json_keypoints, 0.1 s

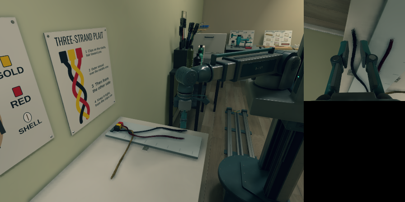R 439 377 825, 0 0 -100, -29 96 0, 21. Base. Camera 314 1060 1271, 34 -83 -43, -93 -37 -2
{"arm": {"points": [438.7, 376.6, 945.5, 444.8, 357.6, 825.4, 432.9, 396.7, 825.5]}, "base": [0.0, 0.0, 0.000]}

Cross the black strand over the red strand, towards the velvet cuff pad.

{"arm": {"points": [438.8, 376.6, 938.5, 446.0, 358.0, 818.4, 431.7, 396.3, 818.5]}}
